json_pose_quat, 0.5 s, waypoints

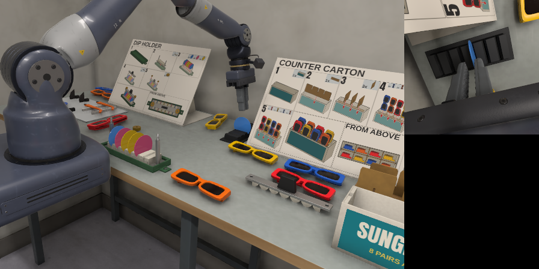R 646 -152 905, 1 -21 -98, -100 -4 0, 12. Base. Camera -250 -661 1180, 75 56 -35, 62 -79 5
{"arm": {"position": [0.646, -0.152, 0.905], "rotation": [0.072, 0.715, -0.691, 0.075], "gripper": 0.012}, "base": [0.000, 0.000, 0.000]}

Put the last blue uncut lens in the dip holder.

{"arm": {"position": [0.645, -0.152, 0.857]}}
